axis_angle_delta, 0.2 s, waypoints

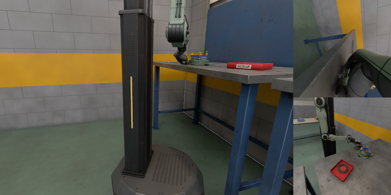R 123 533 864, 53 41 -74, -59 81 3, 3, tips 22 39 128, 24 70 130, 8 53 85, -14 49 75. Base. Camera 151 -890 942, -24 94 -26, 97 25 1

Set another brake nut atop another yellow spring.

position: -0.7 -0.4 0.0; rotation: -0.88 0.40 0.24 0.4; gripper: 0.0; thumb: 0.1 0.3 -0.1; index: 0.0 -0.3 -0.1; middle: 0.0 0.0 -0.4; ring: 0.0 0.0 -0.3
base: 0.0 0.0 0.0
